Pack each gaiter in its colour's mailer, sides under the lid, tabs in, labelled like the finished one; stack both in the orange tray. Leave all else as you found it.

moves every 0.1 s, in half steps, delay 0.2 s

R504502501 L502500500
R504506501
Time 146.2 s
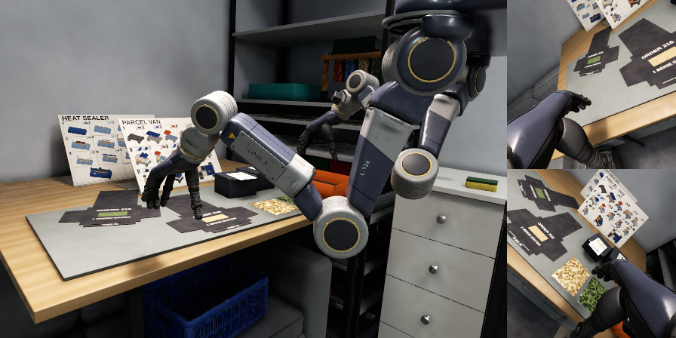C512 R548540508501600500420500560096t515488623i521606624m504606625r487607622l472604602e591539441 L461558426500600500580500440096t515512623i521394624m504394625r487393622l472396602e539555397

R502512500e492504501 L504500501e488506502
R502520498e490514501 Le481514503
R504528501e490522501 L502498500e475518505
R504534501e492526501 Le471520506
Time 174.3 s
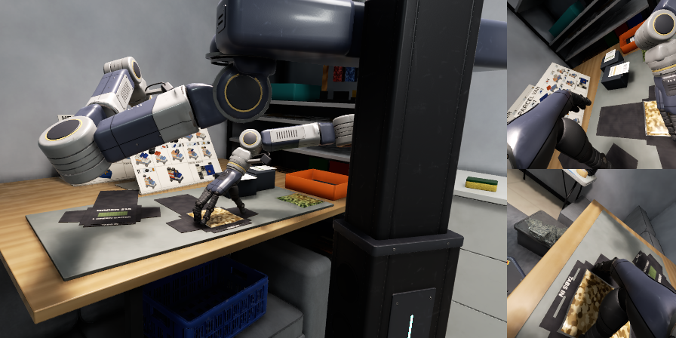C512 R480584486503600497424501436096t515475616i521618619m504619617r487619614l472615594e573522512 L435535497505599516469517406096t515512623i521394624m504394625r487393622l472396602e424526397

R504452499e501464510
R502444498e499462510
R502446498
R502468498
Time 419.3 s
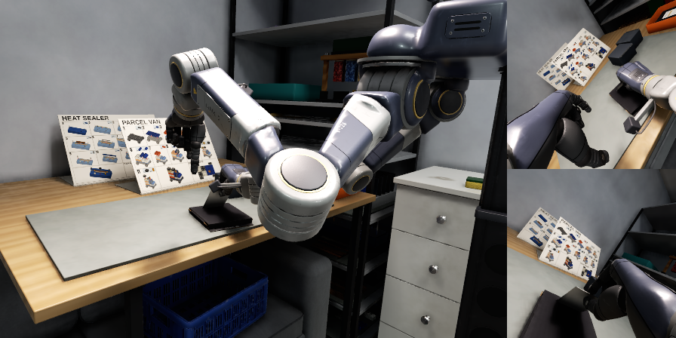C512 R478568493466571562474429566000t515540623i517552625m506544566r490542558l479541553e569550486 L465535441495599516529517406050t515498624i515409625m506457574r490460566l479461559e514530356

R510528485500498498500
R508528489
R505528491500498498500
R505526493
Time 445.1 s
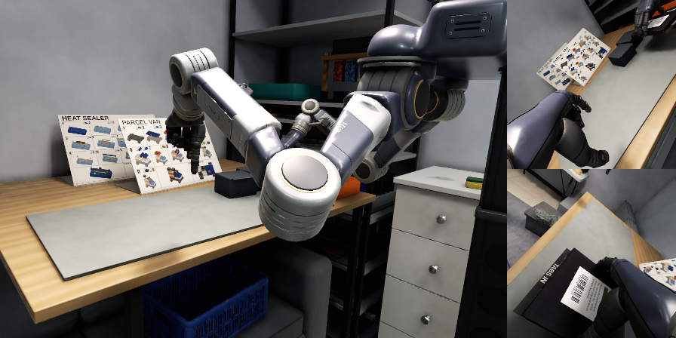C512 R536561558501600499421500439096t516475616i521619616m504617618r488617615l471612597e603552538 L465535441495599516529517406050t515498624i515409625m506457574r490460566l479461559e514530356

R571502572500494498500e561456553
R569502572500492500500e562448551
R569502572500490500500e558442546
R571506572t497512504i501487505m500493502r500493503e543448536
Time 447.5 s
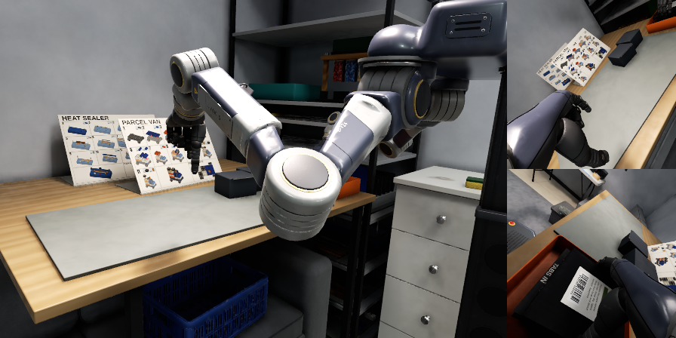C512 R573575598502600498429500430096t516475616i522619616m504617618r488617615l471612597e625534555 L465535441495599516529517406050t515498624i515409625m506457574r490460566l479461559e514530356

R502512498
R502512498
hold
Ri499486506m501491503r501491504
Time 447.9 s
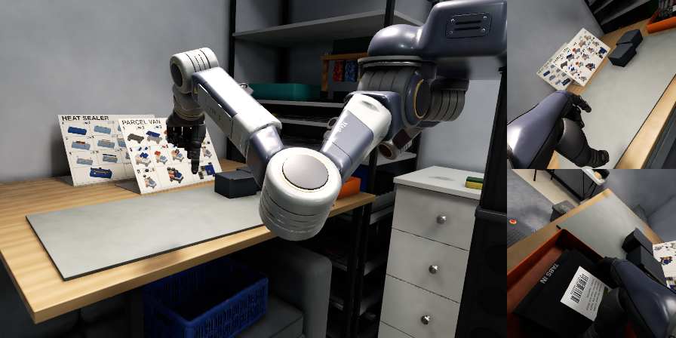C512 R573578598501600499429500429096t516475616i522619616m504617618r488618615l471612597e624535555 L465535441495599516529517406050t515498624i515409625m506457574r490460566l479461559e514530356

hold
hold
Rt497508504i500489505m500494502r500493503
Rt499503501i500496501m500498500r500498501
Rt499500499i500501499m500501499r500501499l500501499
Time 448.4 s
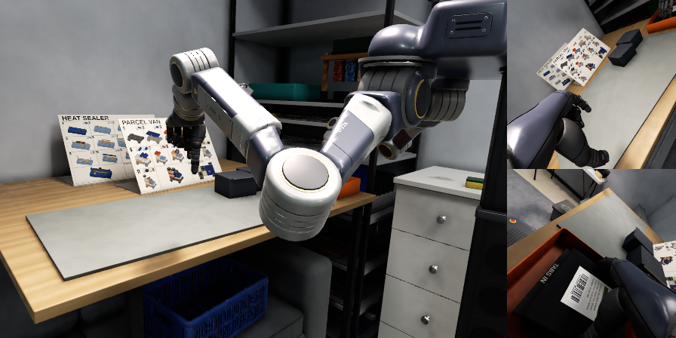C512 R573579598501600499430500429096t516475616i521619616m504617619r489618616l471612597e624535555 L465535441495599516529517406050t515498624i515409625m506457574r490460566l479461559e514530356

Rt499498499i500502498m500502498r500502498l500502498
R502508498t500496498i500503498m500503498r500503498l500504497
Rt498496497i500503497m500503497r500503497
Rt497494494i500507494m500507494r500508493l499512488
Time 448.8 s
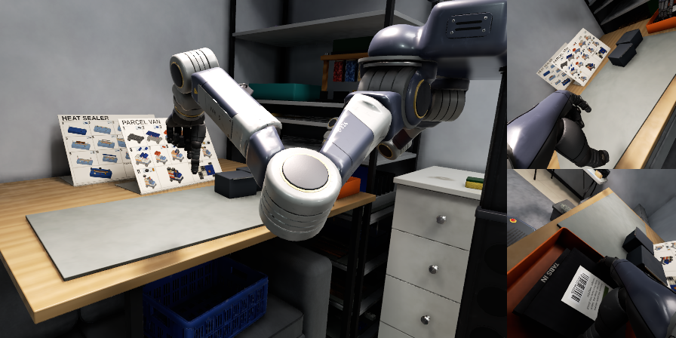C512 R573579598502600499429500429096t516473615i522622614m504620617r488620614l472611598e624535555 L465535441495599516529517406050t515498624i515409625m506457574r490460566l479461559e514530356

Rt498495494i500505496l499510490
Rt499497495i500502498m500504497
Rt501499498r499501499
Rt501501501l500501499
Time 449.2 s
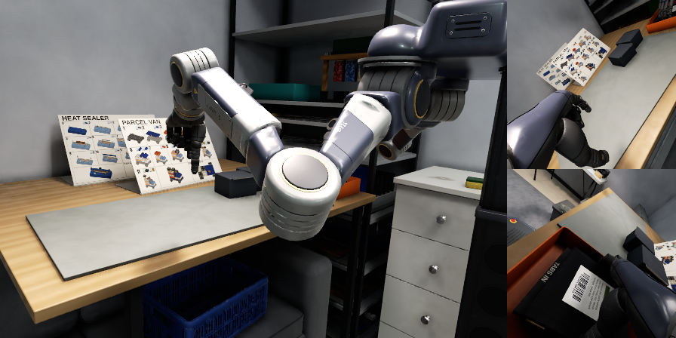C512 R573580598502600499429500429096t514466609i522628609m504627611r488628607l471621588e624535554 L465535441495599516529517406050t515498624i515409625m506457574r490460566l479461559e514530356

R502492498
R502484498
R500482500
R500478500
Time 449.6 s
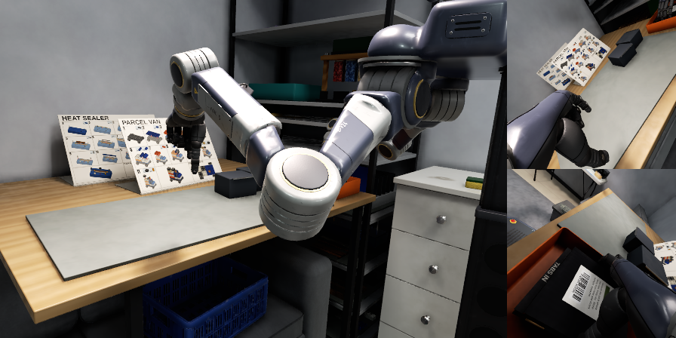C512 R573578598502600498429500429096t515466609i522627609m504627611r487628607l470623586e625535555 L465535441495599516529517406050t515498624i515409625m506457574r490460566l479461559e514530356

R502458498
R502440498
R502432498
R500430498e504466517
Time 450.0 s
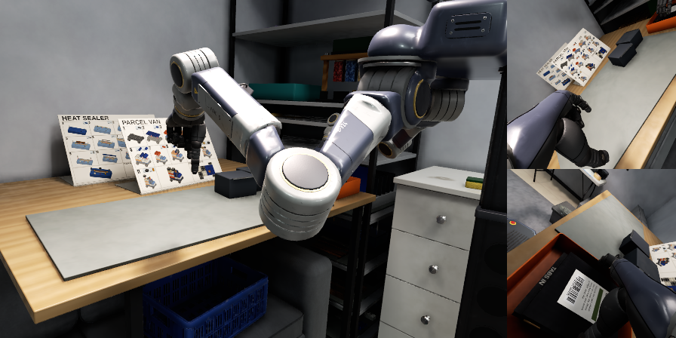C512 R573571598501600499429500429096t515467609i522627609m504627611r487628607l470623586e625533556 L465535441495599516529517406050t515498624i515409625m506457574r490460566l479461559e514530356

R502432498
R502432498e502458516
R500432498e508450517
R502438498e512448516
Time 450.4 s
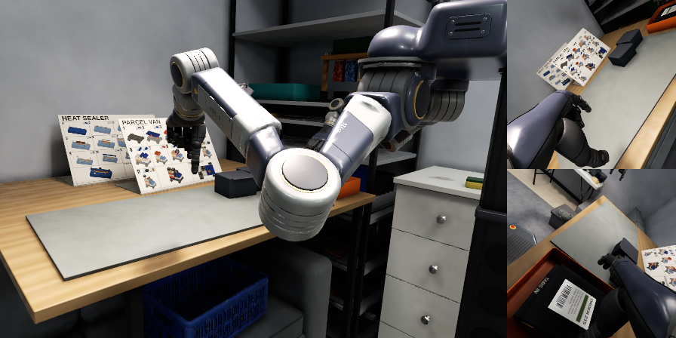C512 R573555598501600499429500429096t515467609i522627609m504627611r487628607l470623586e626526559 L465535441495599516529517406050t515498624i515409625m506457574r490460566l479461559e514530356

R502462498e507464511
hold
hold
hold
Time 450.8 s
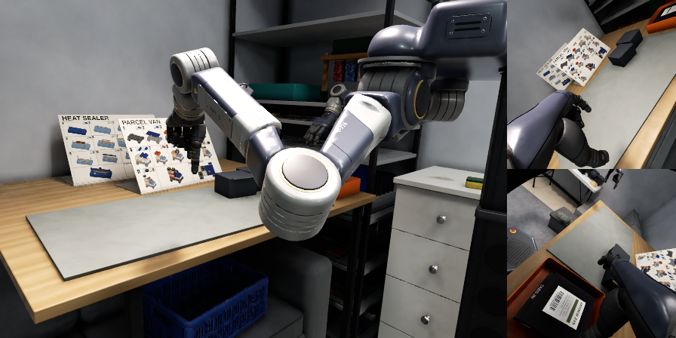C512 R573544598501600499429500429096t515467609i522627609m504627611r487628607l470623586e628519561 L465535441495599516529517406050t515498624i515409625m506457574r490460566l479461559e514530356

hold
hold
hold
hold
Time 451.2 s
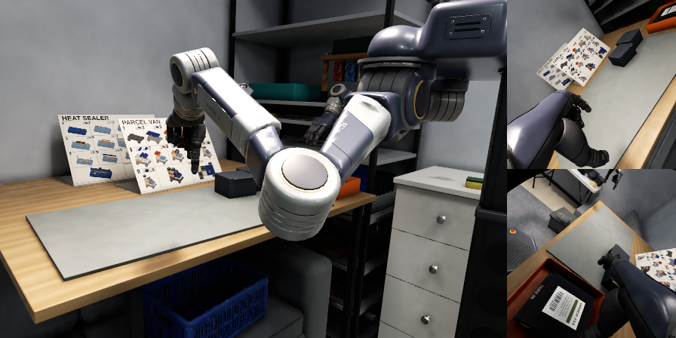C512 R573544598501600498429500429096t515467609i522627609m504627611r487628607l470623586e628519561 L465535441495599516529517406050t515498624i515409625m506457574r490460566l479461559e514530356

hold
hold
hold
hold
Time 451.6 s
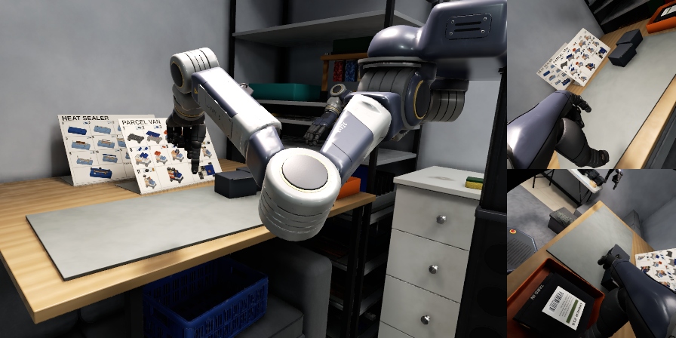C512 R573544598501600498429500429096t515467609i522627609m504627611r487628607l470623586e628519561 L465535441495599516529517406050t515498624i515409625m506457574r490460566l479461559e514530356

hold
hold
hold
hold
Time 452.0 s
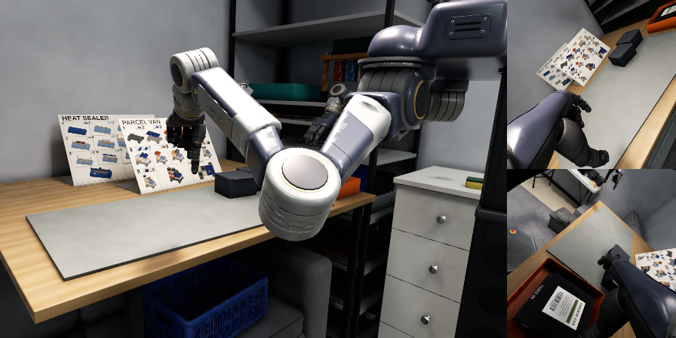C512 R573544598501600498429500429096t515467609i522627609m504627611r487628607l470623586e628519561 L465535441495599516529517406050t515498624i515409625m506457574r490460566l479461559e514530356

done
